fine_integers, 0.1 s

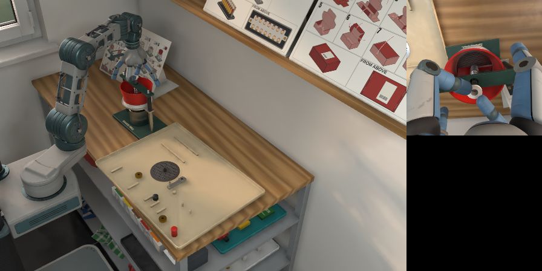R 577 214 229, -2 0 -100, 77 64 -1, 17, tips 0 -18 127, 98 0 155, 0 18 127, -98 0 155. Base. Camera -183 -1283 1263, 47 62 -63, 80 -60 1
57672,21377,22888,-13336,-28296,107,1735,0,-1799,12748,9754,0,15550,0,1835,12742,-9773,0,15549,0,0,0

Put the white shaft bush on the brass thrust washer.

57678,21392,22176,-13328,-28300,112,275,0,-1422,12519,9759,0,15544,0,1327,12320,-9736,0,15565,0,1,0
